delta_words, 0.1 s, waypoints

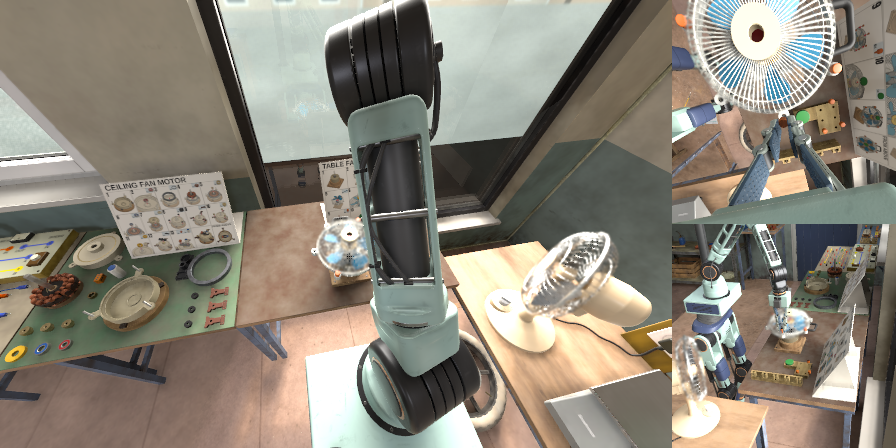R 166 590 481, 1 100 0, -20 0 98, 14. Base. Camera 789, 0 75 66, 100 0 0

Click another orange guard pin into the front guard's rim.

R left 1 down 4 away 1 tipaway 0 close 14 B501499500
